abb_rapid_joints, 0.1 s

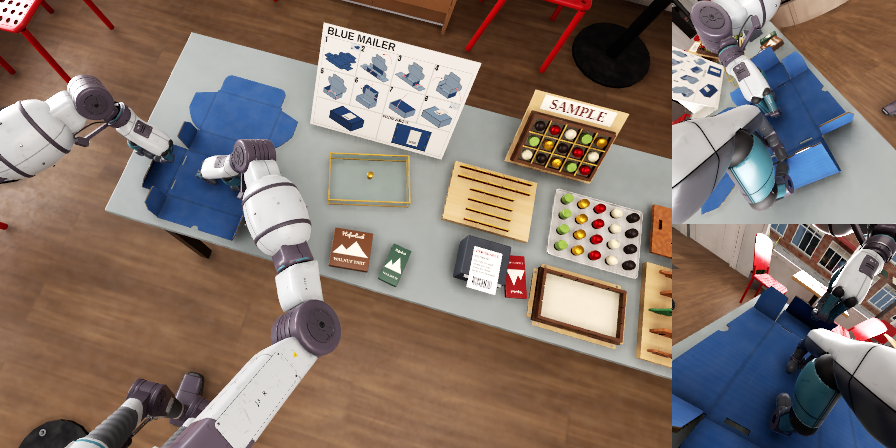R joints 66 22 -57 71 82 -68 -59, 734 8 800, -1 2 -100, -1 100 2, 23, tips 24 29 131, 25 89 133, 9 54 89. L joints 70 38 -57 80 82 -76 -54, 736 198 862, -2 19 -98, -9 98 19, 0, tips 24 -41 133, 29 -60 134, 9 -55 78. Torso joints 520. Base. Camera 376 -411 1936, 29 6 -96, 29 -96 2
T_ROB_R: MoveAbsJ [65.9,21.9,-57.3,71.1,82.3,-68.1,-58.7], vmax, fine, tool0;
T_ROB_R: g_MoveTo 22.5;
T_ROB_R: Set_thumb [23.9,28.7,131.5];
T_ROB_R: Set_index [25.5,89.0,133.1];
T_ROB_R: Set_middle [8.8,54.3,88.6];
T_ROB_L: MoveAbsJ [69.6,38.4,-57.3,80.1,81.8,-75.9,-53.8], vmax, fine, tool0;
T_ROB_L: g_MoveTo 0.0;
T_ROB_L: Set_thumb [23.7,-40.9,132.6];
T_ROB_L: Set_index [28.6,-60.0,133.7];
T_ROB_L: Set_middle [8.9,-55.4,78.5];
Set_torso [519.8];
Set_base [0.0,0.0,0.0];

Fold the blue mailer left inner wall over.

T_ROB_R: MoveAbsJ [65.7,21.6,-57.4,69.9,82.3,-67.9,-59.7], vmax, fine, tool0;
T_ROB_R: g_MoveTo 23.9;
T_ROB_R: Set_thumb [24.2,26.9,133.4];
T_ROB_R: Set_index [25.2,89.3,134.6];
T_ROB_R: Set_middle [8.8,54.2,88.5];
T_ROB_L: MoveAbsJ [70.7,36.9,-59.1,79.5,79.2,-76.9,-52.2], vmax, fine, tool0;
T_ROB_L: Set_thumb [26.5,-56.0,126.3];
T_ROB_L: Set_index [31.7,-47.7,124.4];
T_ROB_L: Set_middle [8.9,-54.6,79.0];
Set_torso [518.9];
Set_base [0.0,0.1,0.0];
